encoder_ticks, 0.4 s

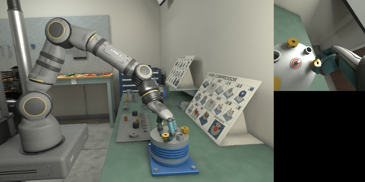R joints -26 19 -30 109 -33 38 82, 503 -84 120, 0 3 -100, 51 -86 -3, 21, tips 13 22 105, 20 57 105, 5 56 105. Torso joints 486. Base. Camera 407 -560 368, 2 98 -20, 100 -3 -4
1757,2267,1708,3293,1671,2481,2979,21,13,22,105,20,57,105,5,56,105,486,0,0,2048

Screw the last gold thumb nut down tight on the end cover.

1796,2555,1669,2890,1942,3012,3409,6,15,36,101,19,50,104,5,50,103,486,0,0,2048
